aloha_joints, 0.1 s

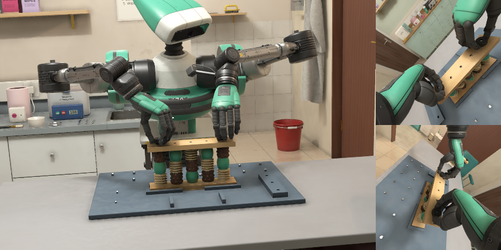R joints 110 42 -90 84 118 -67 -38, 564 -88 160, -1 -1 -100, 20 98 -1, 17, tips 14 31 124, 21 65 125, 4 62 125, -13 60 122, -27 63 109. L joints 125 42 -105 106 79 -64 53, 562 88 160, -2 3 -100, -97 26 3, 18, tips 16 -31 123, 21 -64 125, 4 -64 125, -13 -61 122, -27 -63 109. Torso joints 189. Base. Camera 1998 -118 490, -98 8 -20, 9 99 -5
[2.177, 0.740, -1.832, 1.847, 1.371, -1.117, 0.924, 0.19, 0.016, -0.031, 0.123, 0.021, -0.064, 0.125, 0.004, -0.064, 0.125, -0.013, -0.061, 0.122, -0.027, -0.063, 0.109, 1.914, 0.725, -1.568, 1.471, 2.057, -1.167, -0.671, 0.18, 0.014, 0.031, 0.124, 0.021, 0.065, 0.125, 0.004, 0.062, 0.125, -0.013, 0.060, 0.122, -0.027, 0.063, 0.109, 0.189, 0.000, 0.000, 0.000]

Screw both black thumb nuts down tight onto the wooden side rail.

[2.107, 0.800, -1.770, 1.772, 1.616, -0.980, 0.327, 0.04, 0.016, -0.045, 0.119, 0.021, -0.053, 0.122, 0.004, -0.058, 0.124, -0.013, -0.059, 0.122, -0.027, -0.061, 0.109, 2.004, 0.801, -1.666, 1.665, 1.825, -0.998, -0.132, 0.03, 0.018, 0.052, 0.117, 0.020, 0.052, 0.122, 0.004, 0.058, 0.124, -0.013, 0.059, 0.122, -0.027, 0.061, 0.109, 0.188, 0.000, 0.000, 0.000]
